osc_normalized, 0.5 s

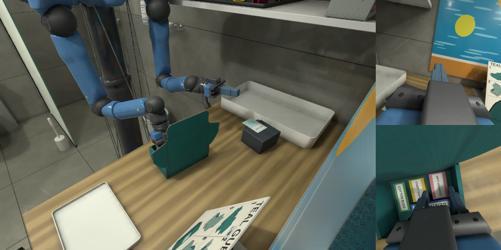R 519 -60 57, 38 -4 -92, -8 -100 0, 51. L 600 222 293, 97 20 13, 20 -98 0, 0. Base. Camera 1010 -358 668, -61 50 -62, 63 77 0

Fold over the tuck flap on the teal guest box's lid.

[-0.262, 0.014, 0.140, -0.036, -0.481, -0.001, -0.08, 0.013, -0.678, 0.019, 0.004, 0.001, -0.375, 0.91, 0.000, 0.000, 0.000]
